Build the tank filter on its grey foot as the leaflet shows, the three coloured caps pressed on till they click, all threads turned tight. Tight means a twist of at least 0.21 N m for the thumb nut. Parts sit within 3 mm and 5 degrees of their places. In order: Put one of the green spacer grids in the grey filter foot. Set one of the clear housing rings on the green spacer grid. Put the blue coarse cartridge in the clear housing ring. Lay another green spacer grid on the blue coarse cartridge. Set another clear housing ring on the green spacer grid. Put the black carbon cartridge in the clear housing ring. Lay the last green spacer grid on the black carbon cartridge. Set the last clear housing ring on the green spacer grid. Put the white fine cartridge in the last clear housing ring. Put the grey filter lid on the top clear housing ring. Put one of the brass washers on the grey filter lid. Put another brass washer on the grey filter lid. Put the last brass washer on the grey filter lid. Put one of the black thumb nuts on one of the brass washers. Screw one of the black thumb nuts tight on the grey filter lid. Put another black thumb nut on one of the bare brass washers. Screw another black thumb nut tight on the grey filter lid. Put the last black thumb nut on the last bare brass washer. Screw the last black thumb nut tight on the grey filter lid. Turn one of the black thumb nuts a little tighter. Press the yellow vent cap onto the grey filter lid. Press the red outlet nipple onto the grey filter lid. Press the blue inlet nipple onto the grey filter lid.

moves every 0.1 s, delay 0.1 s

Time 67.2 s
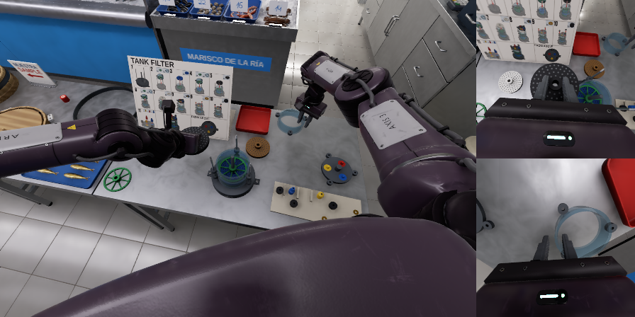C558 R571667394500600499428501569026e561569323 L466624345513571569598500481027e389549269 E483558

Re496503499 L550487486
L550497486
L541511488
L525526491
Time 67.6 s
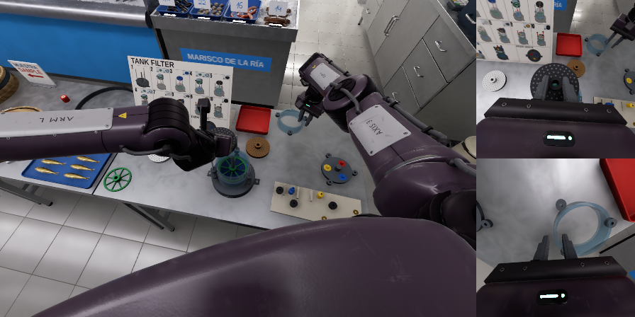C558 R571667396500600499429500570026e558572322 L488620339513571569598500481027e406549283 E483558

L510528494
L502520496
L499510498
L499503498
